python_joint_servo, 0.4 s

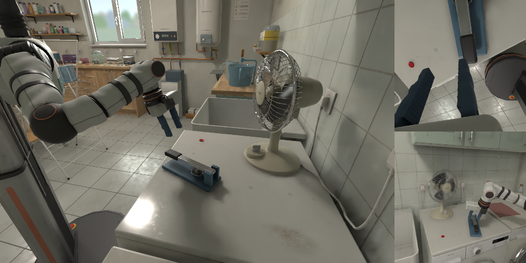R joints 14 64 109 -126 99 78, 411 -338 137, 26 -18 -95, -88 -46 -16, 48. Torso joints 801. Camera 193 -877 421, 47 77 -44, 85 -52 0
arm.servo_j([0.241, 1.115, 1.896, -2.194, 1.733, 1.356])
arm.gripper.move(0.048)
torso.move(0.801)

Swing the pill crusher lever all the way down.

arm.servo_j([0.306, 1.104, 1.949, -2.177, 1.827, 1.390])
arm.gripper.move(0.096)
